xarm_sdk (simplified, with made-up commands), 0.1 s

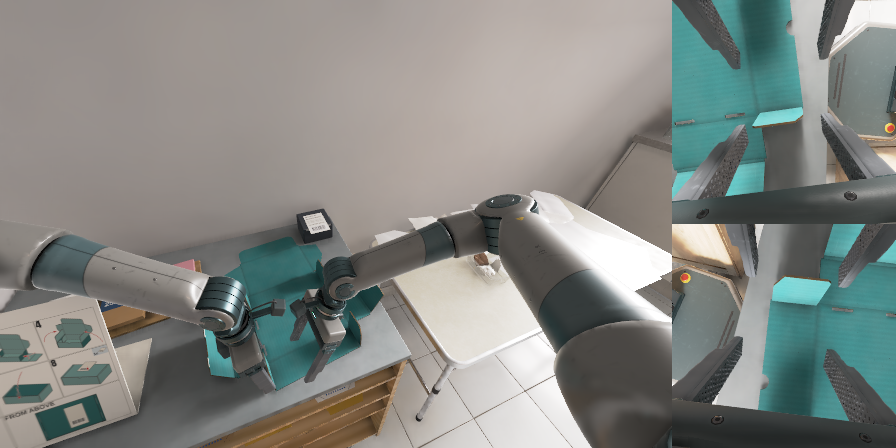R 459 -17 53, -9 40 -91, 98 19 -2, 99. L 444 75 84, 1 -10 -100, -97 -23 1, 90. Base. Camera 140 -22 718, 76 -19 -63, -25 -97 0
right.set_servo_cartesian([459.0, -17.2, 53.2, -179.0, -24.2, 100.7])
right.set_gripper_position(661)
left.set_servo_cartesian([443.5, 75.2, 83.9, 179.5, -5.7, -76.6])
left.set_gripper_position(595)
base.move(0.0, 0.0, 0.0)

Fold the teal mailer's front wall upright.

right.set_servo_cartesian([456.1, -6.4, 41.5, -179.7, -25.1, 103.2])
left.set_servo_cartesian([443.5, 72.4, 68.9, 179.8, -5.7, -77.1])
